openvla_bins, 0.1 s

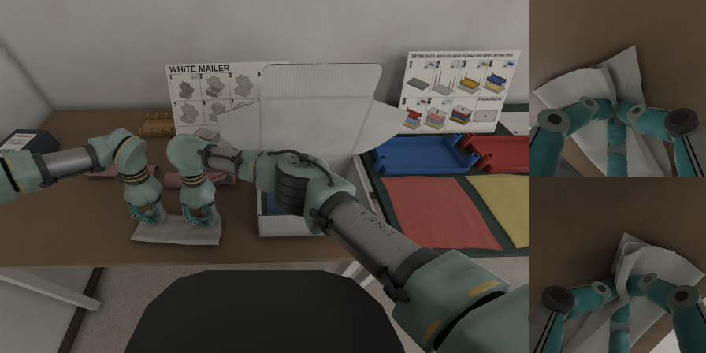R -178 125 683, 0 77 63, 0 63 -77, 5, tips 0 -6 145, 10 8 147, -10 8 147. L -323 120 685, 0 77 64, -1 -64 77, 5, tips 0 6 145, 10 -8 147, -10 -8 147. Base. Head 0 50. Camera 625, 0 -64 -77

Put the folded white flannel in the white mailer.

128 127 127 129 128 128 0 128 128 128 128 128 128 128 128 128 128 128 127 129 128 128 0 128 128 128 128 128 128 128 128 128 128 128 128 128 128
